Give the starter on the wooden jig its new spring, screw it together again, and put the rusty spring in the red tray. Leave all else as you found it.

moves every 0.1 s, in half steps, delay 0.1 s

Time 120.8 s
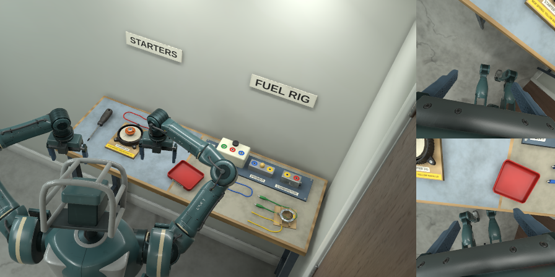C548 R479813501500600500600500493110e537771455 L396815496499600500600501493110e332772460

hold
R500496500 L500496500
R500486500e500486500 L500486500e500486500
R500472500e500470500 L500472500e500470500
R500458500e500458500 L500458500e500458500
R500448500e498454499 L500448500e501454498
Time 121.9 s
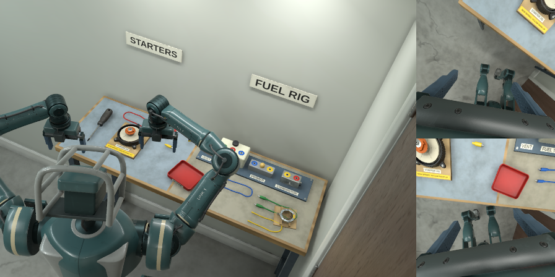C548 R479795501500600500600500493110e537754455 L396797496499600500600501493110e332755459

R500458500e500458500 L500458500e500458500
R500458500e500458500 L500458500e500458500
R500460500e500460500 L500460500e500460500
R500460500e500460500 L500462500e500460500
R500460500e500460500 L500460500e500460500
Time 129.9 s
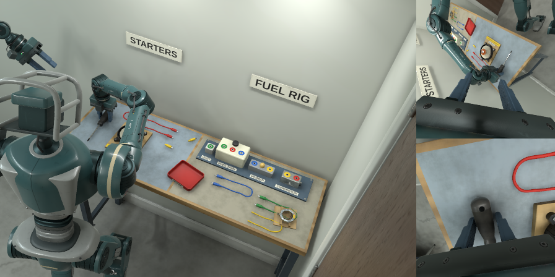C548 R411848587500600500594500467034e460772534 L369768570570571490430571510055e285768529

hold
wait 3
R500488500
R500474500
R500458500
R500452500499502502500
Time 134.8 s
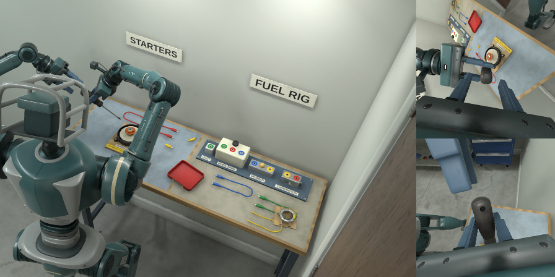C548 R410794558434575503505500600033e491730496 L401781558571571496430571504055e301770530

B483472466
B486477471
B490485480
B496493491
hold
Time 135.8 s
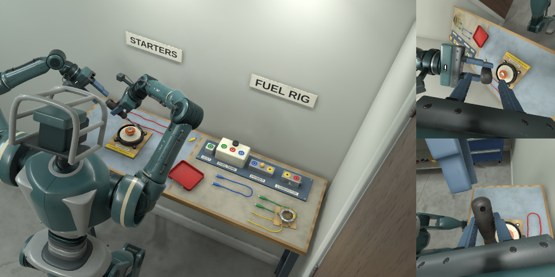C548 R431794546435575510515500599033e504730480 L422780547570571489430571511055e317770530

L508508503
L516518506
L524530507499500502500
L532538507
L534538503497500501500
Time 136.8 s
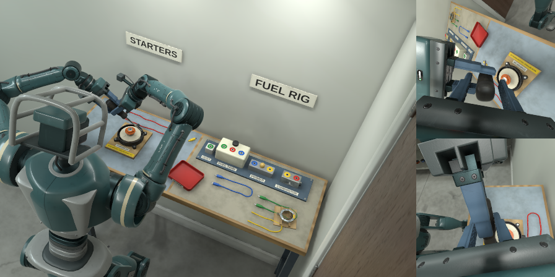C548 R431794546435575510515500599033e504730480 L435795548569571487430570510055e326775536

L511510498
hold
L500500500
L500500500500500500460
L500500500500500500460
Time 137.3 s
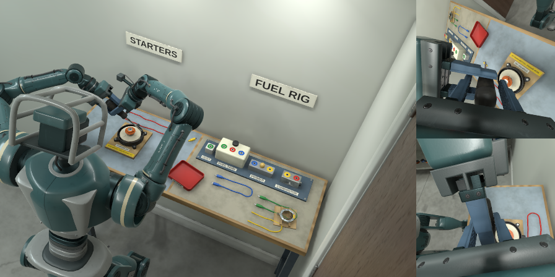C548 R431794546435575510515500599033e504730480 L436796547569571488430570510055e327775536

L500500500500500500460
L500500500500500500460
L500500500500500500466
hold
hold
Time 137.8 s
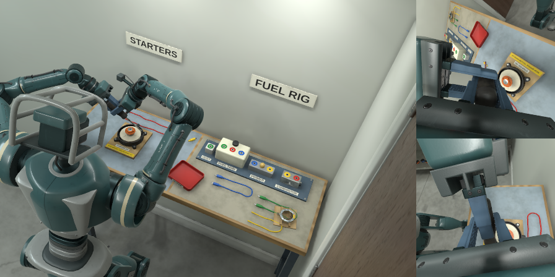C548 R431794546435575510515500599033e504730480 L436796547569571488430570510029e327775536

hold
R500500500500500500517
hold
hold
hold
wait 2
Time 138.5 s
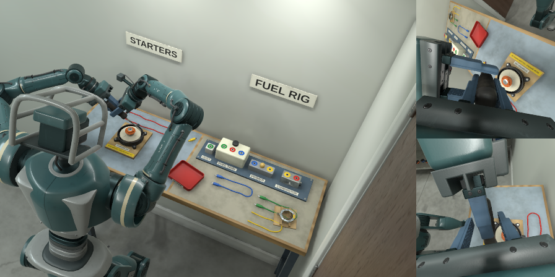C548 R431794546435575510515500599050e504730480 L436796547569571488430570510029e327775536

R506494499
R514484497
R528466497
R542450494e529496474
R560456497e542506473
R575482502499500497500e549522480
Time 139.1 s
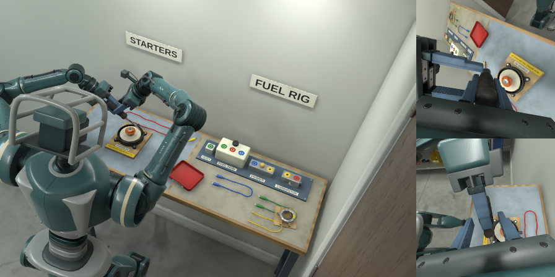C548 R436788545435575510515500599050e507729476 L436796547569571488430570510029e327775536

R588512508498500496500e550534490 L502498504502500504500e506486502
R595534513499500494500e549542494 L508494510506502513500
R600548516500500493500e547546498 L513490516508504527500
R600550516498500492500e543552500 L514492519513508542500
R597550516498500492500e536550500 L512492522516510552500
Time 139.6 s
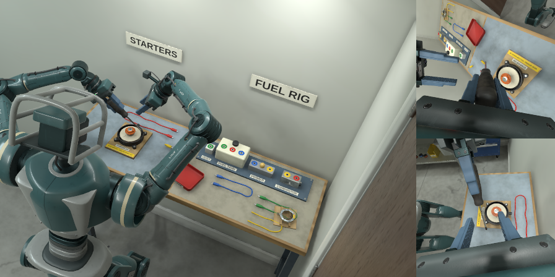C548 R462792548438578510515500599050e522740473 L438795550559580489421560515029e337767540

R591548515498500492500e526540501 L511492524517510554500
R574538511498500492500 L511494524515512553500
R550524507500500493500 L512496525512512554500
R527512503e507512500 L512496525511510548500
R511504502e506510499 L513494521508508534500
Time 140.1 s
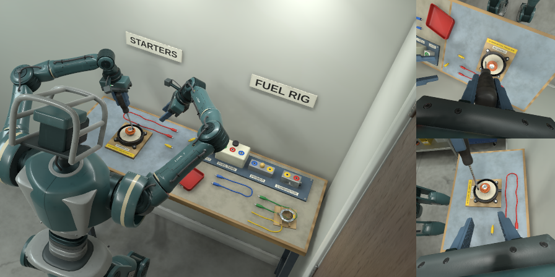C548 R481802551443582509515500599050e527747473 L441793556513599497405513529029e364754540

L510496514506504521500
R497500501
L501500503
hold
hold
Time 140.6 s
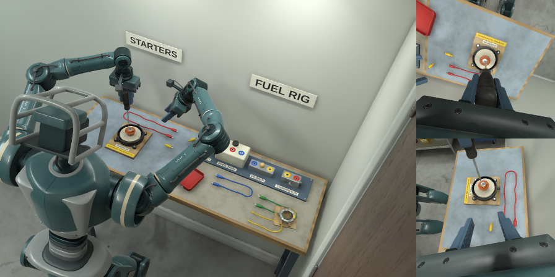C548 R481802551443582509515500599050e527748473 L443793558500600500405500532029e371752539

L502504501500524500500
L502510504500550500500e499506502
L504514505501560498500
L504514505503556499500
L503516502503536499500
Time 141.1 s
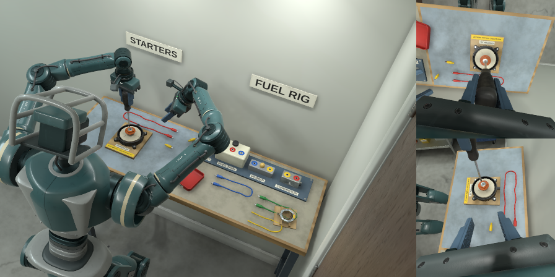C548 R481802551443582509515500599050e527748473 L443795559500600500418500557029e371753540

L503516499500514500500
L500516500
L500512500
L500506500
L500504500
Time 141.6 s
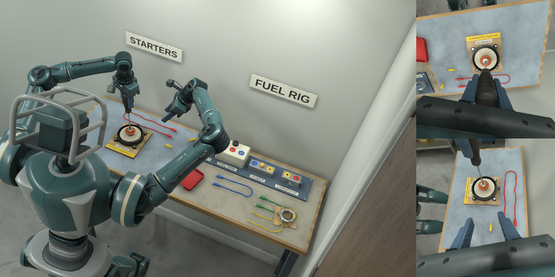C548 R481802551443582509515500599050e527748473 L443798559500600501428500569029e371756541

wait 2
L500504500500490500500
L500504500500480500500
L500504500500474500500
L500504500498472499500
L499502502498468499500e497492498
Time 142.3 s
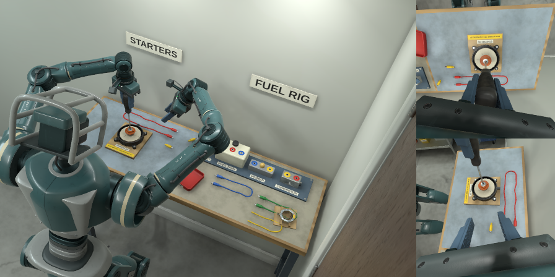C548 R481802551443582509515500599050e527748473 L443799559500600501421500561029e371756541

L500502500500464500500
L500502500500462500500
L500502500500456500500
L499502502498444499500
L500502500498434499500
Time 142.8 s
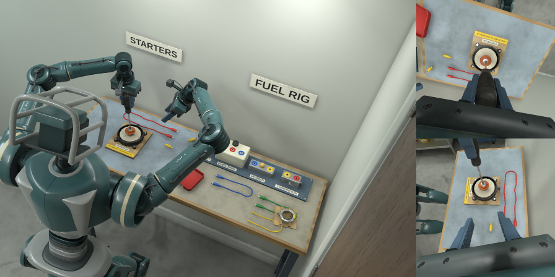C548 R481802551443582509515500599050e527748473 L443799559500600501404500528029e370754540

L500502500497416501500e501488496
L500502500499400502500
L500504500499392502500
L498504499497392501500e502486494
L498504499498392499500
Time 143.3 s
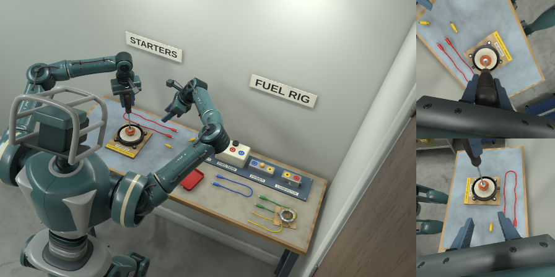C548 R481802551443582509515500599050e527748473 L443798559499600501414500449029e371751539

L500504500499392502500
L500504500499394502500e506486494
L500504500497392501500
L498504499497390501500
L500504500497392501500e502486494
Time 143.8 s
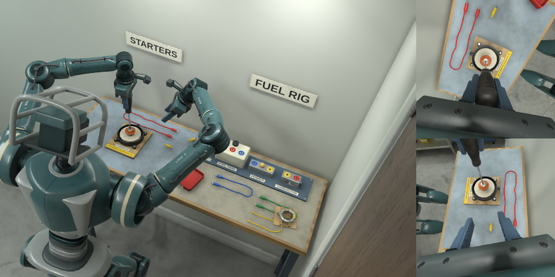C548 R481802551443582509515500599050e527748473 L443798559499600500484500401029e371748538

L500504500497392501500
L500504500497392501500
L498504499499392502500e502482489
L499504497499392502500
L501504498497392501500
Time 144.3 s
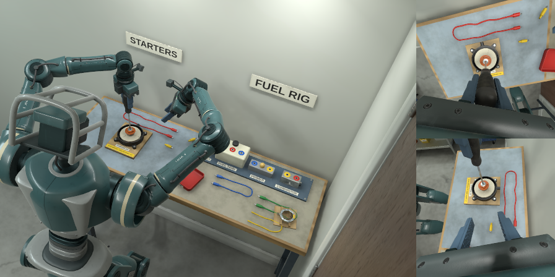C548 R481802551443582509515500599050e527748473 L443798559500600499579500438029e371743535

L500506500497392501500e504482491
L500506500497392501500
L499506497497392501500
L501506498497392501500e506480487
L500506500497394501500
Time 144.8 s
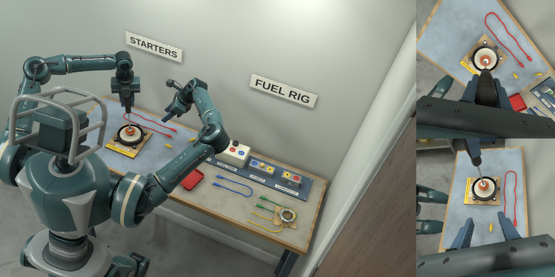C548 R481802551443582509515500599050e527748473 L443798559501600500595499531029e372738532

L500506500497394501500
L500506500497392501500e508478484
L500506500497392501500
L501506498498402503500
L498498499499442502500
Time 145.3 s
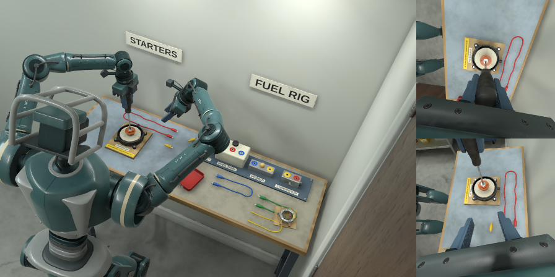C548 R481802551443582509515500599050e527748473 L443798559502600500529499596029e374733528

L498492499499496502500
L498490499500550500500e498506506
L501494498500588500500e498514511
L500498500500606500500
L500500500500610500500
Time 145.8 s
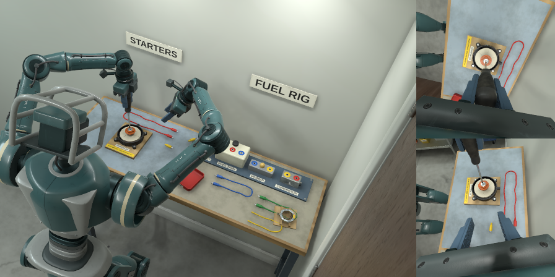C548 R481802551443582509515500599050e527748473 L443797559501600500545500589029e373734529

L500500500503608499500e494518513
L500500500503608499500
L500498500500608500500
L500498500500608500500e497518512
L500500500501608498500
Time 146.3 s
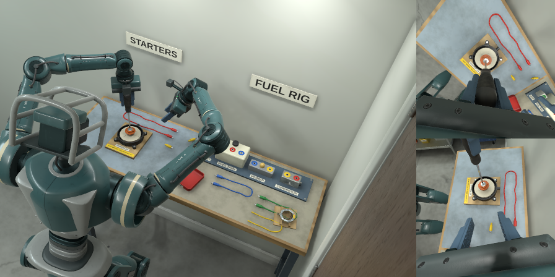C548 R481802551443582509515500599050e527748473 L443797559500600499600500502029e372741534

L498500499503610499500e497514508
L500500500502608501500
L500500500500610500500e500516507
L500500500500610500500
L500498500503610499500
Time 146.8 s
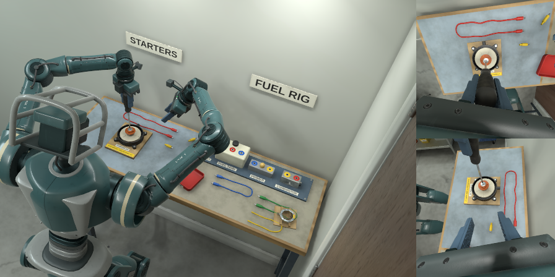C548 R481802551443582509515500599050e527748473 L443797559499600499565500424029e372745536

R500500500 L500500500503610499500e500514507
L500500500500610500500
L500500500500608500500e497512505
L501498503503610499500
L500498500503608499500e499508504
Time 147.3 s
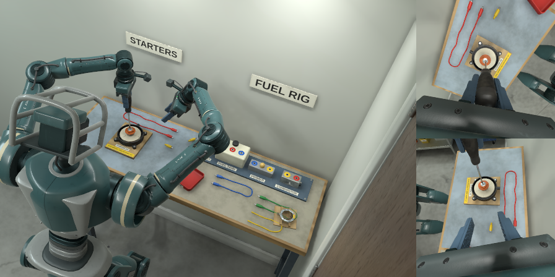C548 R481802551443582509515500599050e527748473 L443797559499600500464500407029e371749538

L500500500502608501500
L500500500500610500500
L500500500500608500500e497514505
L500500500502610501500
L501500498503602499500e498508503
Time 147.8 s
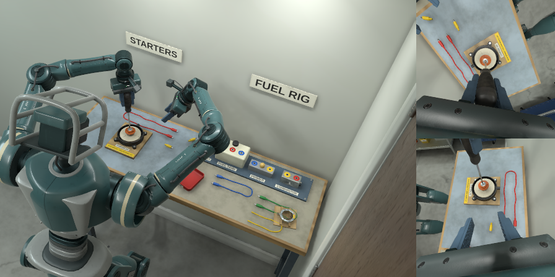C548 R481802551443582509515500599050e527748473 L443797559499600501405500469029e371752539

L501508498500566500500
L500514500500524500500
L502510501500504500500
L500504500
hold
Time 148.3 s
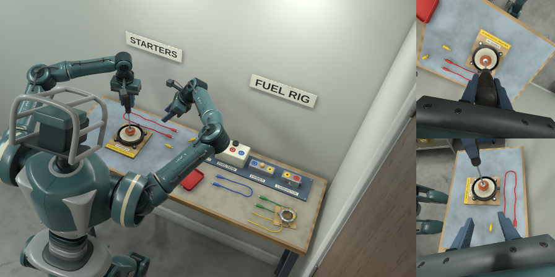C548 R481802551443582509515500599050e527748473 L443798559500600501401500517029e371754540

hold
L499504502498456499500
L499504502498412499500e499490497
L500504500497390501500
L500504500499386502500
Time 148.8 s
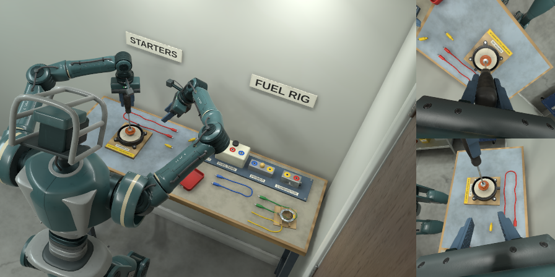C548 R481802551443582509515500599050e527748473 L443798559500600501405500469029e371753540

L500504500499386502500e503488495
L500504500499388502500
L500504500499388502500e503484492
L500504500497388501500
L500504500497388501500e500484493
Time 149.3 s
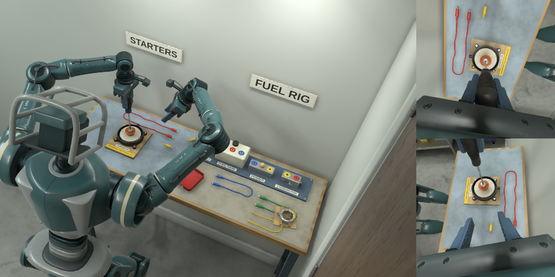C548 R481802551443582509515500599050e527748473 L443798559499600500475500403029e371749538

L500504500499388502500
L500504500499386502500
L500504500497386501500e500484493
L498504499498384499500
L498504499499388502500
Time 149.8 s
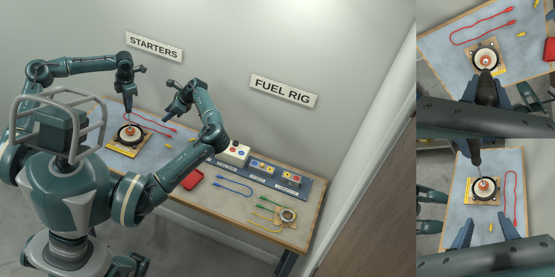C548 R481802551443582509515500599050e527748473 L443798559500600499568500427029e371745536

L500506500497388501500e502484489
L500506500497388501500
L501506498499386502500
L501506498499388502500e505480489
L500506500497386501500
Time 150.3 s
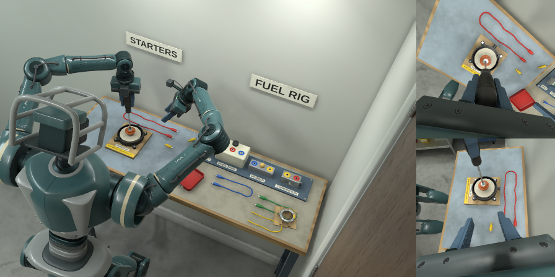C548 R481802551443582509515500599050e527748473 L443798559500600500598500517029e372740534

L500506500497388501500e504478486
L500506500497386501500
L500506500497386501500
L500506500497386501500e508478484
L498504499499396502500
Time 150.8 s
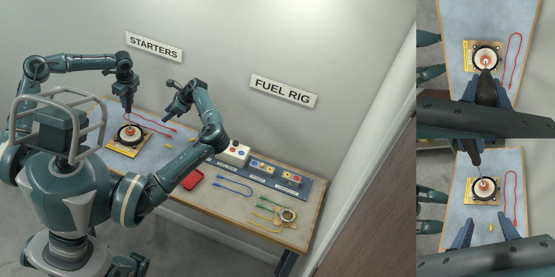C548 R481802551443582509515500599050e527748473 L443798559501600500539500592029e373735530

L499498497499438502500
L498492499499492502500
L500490500500550500500
L500494500500588500500e495516511
L500498500500606500500
